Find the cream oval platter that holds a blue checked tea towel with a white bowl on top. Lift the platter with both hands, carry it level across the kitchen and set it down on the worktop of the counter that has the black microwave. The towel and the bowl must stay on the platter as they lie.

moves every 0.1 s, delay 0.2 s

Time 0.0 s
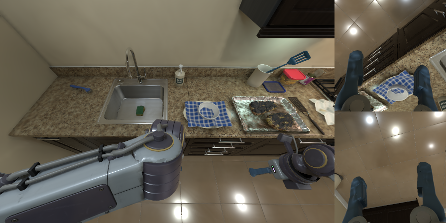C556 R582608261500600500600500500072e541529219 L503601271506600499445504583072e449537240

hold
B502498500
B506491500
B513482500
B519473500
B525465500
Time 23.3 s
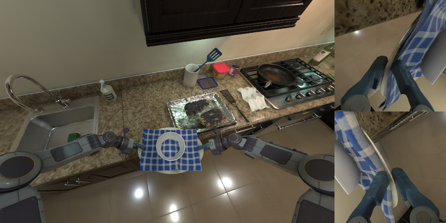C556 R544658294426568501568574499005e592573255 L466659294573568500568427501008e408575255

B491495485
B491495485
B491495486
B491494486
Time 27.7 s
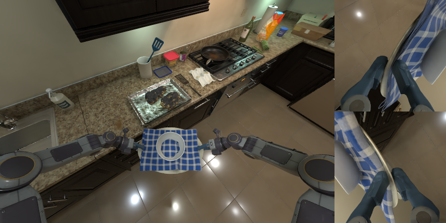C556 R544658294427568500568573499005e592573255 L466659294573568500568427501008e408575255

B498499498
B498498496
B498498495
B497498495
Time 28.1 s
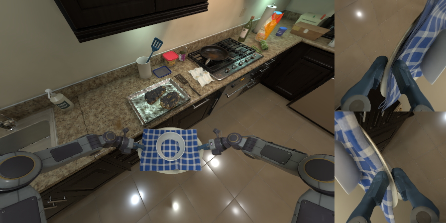C556 R544658294427568501568573499005e592573255 L466659294573568500568427501008e409575255

B496498494
B496498493
B495497493
B495497492
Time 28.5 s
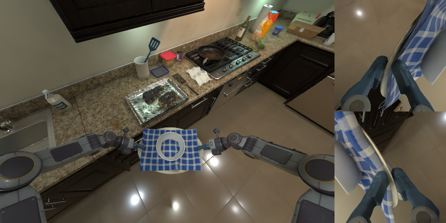C556 R544658294427568501568573499005e592573255 L466659294573568500568427501008e408575255

B494496491
B494496490
B493496489
B493496489
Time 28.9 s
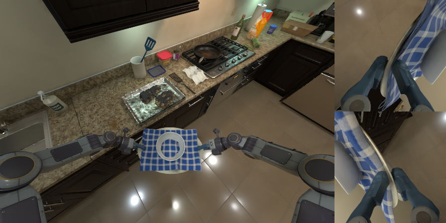C556 R544658294426568501568574499005e592573255 L466659294573568500568427501008e408575255

B493496488
B493495488
B492495487
B491495487
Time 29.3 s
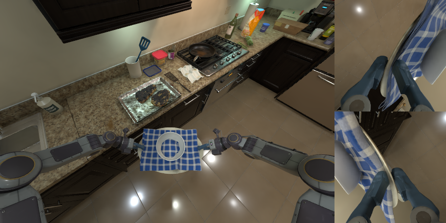C556 R544658294427568501568573499005e592573255 L466659294573568500568427501008e408575255

B491495486
B491495486
B491494485
B491494485
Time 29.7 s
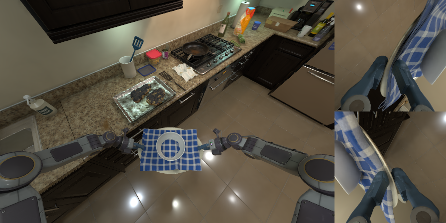C556 R544658294426568501568574499005e592573255 L466659294573568500568427501008e408575255

B491494485
B491495485
B490495485
B490494484
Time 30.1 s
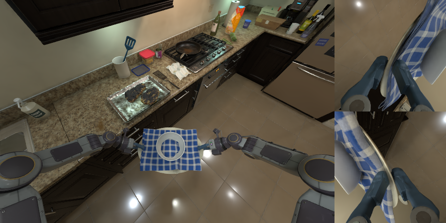C556 R544658294427568501568573499005e592573255 L466659294573568500568427501008e408575255

B490494484
B491494484
B491494485
B490494485
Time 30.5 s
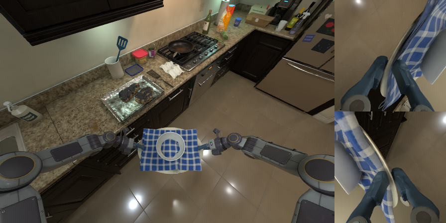C556 R544658294427568501568573499005e592573255 L466659294573568500568427501008e408575255

B490494485
B491494485
B491495485
B491495485
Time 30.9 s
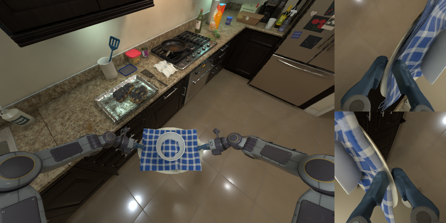C556 R544658294427568501568573499005e592573255 L466659294573568500568427501008e408575255

B491495486
B492495487
B492495487
B492495487
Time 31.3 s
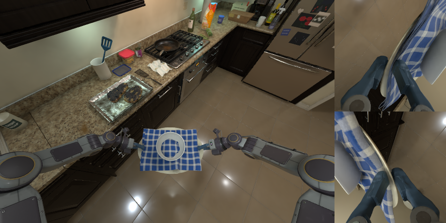C556 R544658294427568501568573499005e592573255 L466659294573568500568427501008e408575255

B492495488
B493495489
B494496489
B494496490
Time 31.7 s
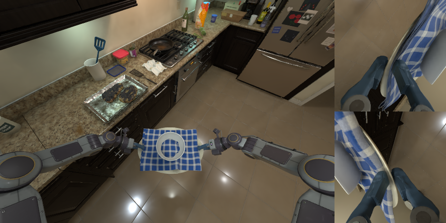C556 R544658294427568501568573499005e592573255 L466659294573568500568427501008e408575255

B494497491
B494497491
B495497492
B496497493
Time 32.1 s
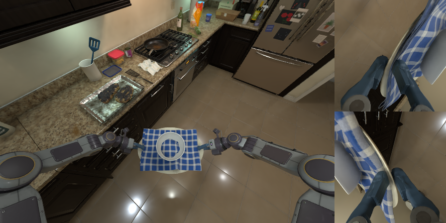C556 R544658294427568501568573499005e592573255 L466659294573568500568427501008e408575255

B496497494
B497498494
B497498495
B498499496
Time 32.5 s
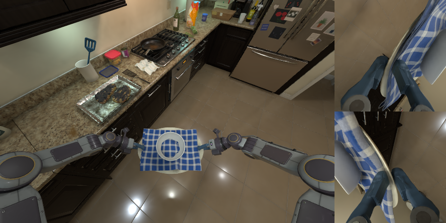C556 R544658294426568501568574499005e592573255 L466659294573568500568427501008e409575255

B498499497
hold
hold
B498499497
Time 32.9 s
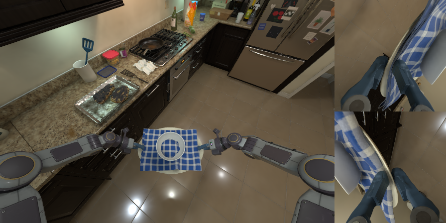C556 R544658294426568501568574499005e593573254 L466659294573568500568427501008e409575255

B494496491
B492495487
B494497491
hold
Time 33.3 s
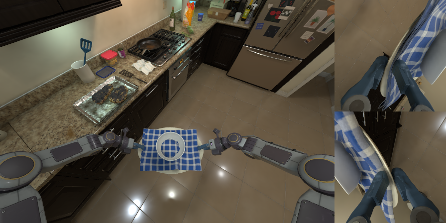C556 R544658294426568501568574499005e592573255 L466659295573568500568427500008e408575255

B500500499
B500499498
B498498497
B497498497
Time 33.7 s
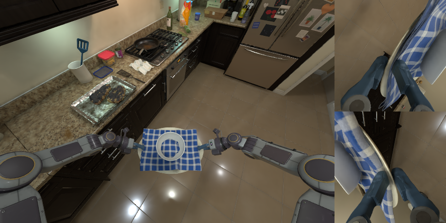C556 R544658294426568501568574499005e593573254 L466659294573568500568427500008e409575255

B497498496
B497498494
B496498493
B495498493
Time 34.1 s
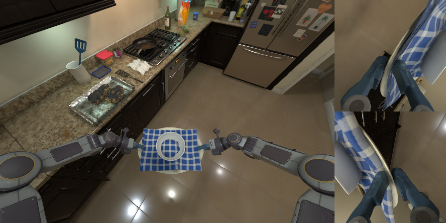C556 R544658294426568501568574499005e592573255 L466659294573568500568427500008e409575255

B495497492
B495496491
B494496490
B493496490
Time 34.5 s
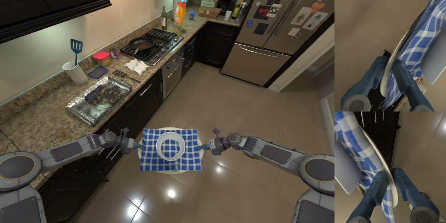C556 R544658294426568501568574499005e592573255 L466659294573568500568427500008e408575255

B493496489
B493496489
B493496488
B492495487
